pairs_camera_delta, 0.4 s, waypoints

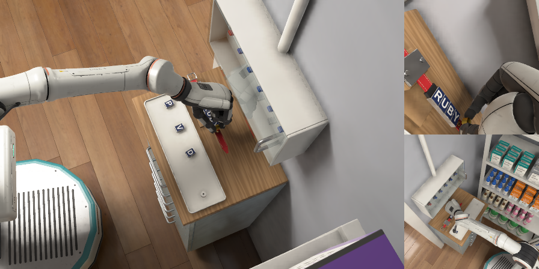R 45 -28 1375, 19 72 67, 92 -37 13, 0, tips 21 51 176, 23 80 178, 9 64 89, -15 61 79, -31 59 72. Base. Camera 1361, 4 -34 -94

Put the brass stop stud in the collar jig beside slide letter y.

position x=+0 y=+3 z=+2 rotation rx=-0.2 ry=-0.3 rz=+0.0 grip=+1 thumb thumb_x=+7 thumb_y=+38 thumb_z=-16 index index_x=+7 index_y=-36 index_z=-18 middle middle_x=+0 middle_y=-1 middle_z=+0 ring ring_x=+0 ring_y=+0 ring_z=+0 little little_x=+1 little_y=-1 little_z=+1 | base forward=+0 left=+0 turn_left=+0.0
